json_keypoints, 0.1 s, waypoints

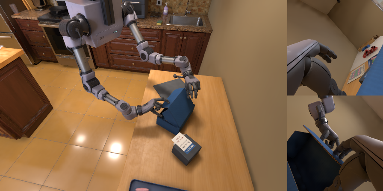R 606 -100 151, 85 41 -32, 4 56 83, 86, tips 15 -3 124, 25 98 125, 5 97 125, -11 40 66, -27 37 59. L 711 31 218, 51 -54 -67, -40 55 -74, 91, tips 15 6 125, 25 -100 125, 5 -100 125, -11 -40 66, -27 -38 59. Base. Camera 859 -647 858, -43 56 -71, 80 60 0
{"right": {"points": [504.1, -148.9, 189.3, 604.1, -129.5, 106.7, 608.8, -70.1, 194.4], "thumb": [15.0, -3.4, 124.5], "index": [25.2, 97.7, 125.2], "middle": [5.0, 97.5, 125.3], "ring": [-11.3, 40.3, 66.1], "little": [-27.0, 37.2, 59.1]}, "left": {"points": [650.3, 95.6, 298.8, 689.4, 61.5, 177.2, 733.6, 1.0, 258.9], "thumb": [14.9, 6.1, 124.6], "index": [25.4, -99.8, 125.5], "middle": [5.0, -99.8, 125.5], "ring": [-11.3, -39.9, 65.9], "little": [-27.1, -37.7, 59.1]}, "base": [0.0, 0.0, 0.000]}

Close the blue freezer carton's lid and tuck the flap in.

{"right": {"points": [505.1, -147.4, 188.8, 605.0, -127.6, 106.6, 609.8, -69.0, 192.6], "thumb": [15.5, -3.1, 124.2], "index": [25.2, 94.8, 125.5], "middle": [5.0, 97.7, 125.3], "ring": [-11.4, 40.3, 66.2], "little": [-27.2, 37.1, 59.2]}, "left": {"points": [652.0, 77.0, 296.1, 684.3, 41.5, 173.1, 731.3, -19.0, 252.2], "thumb": [15.0, 6.0, 124.6], "index": [25.3, -99.7, 125.5], "middle": [5.0, -100.0, 125.5], "ring": [-11.5, -39.9, 65.3], "little": [-27.0, -37.8, 58.2]}, "base": [0.2, -0.5, 0.000]}
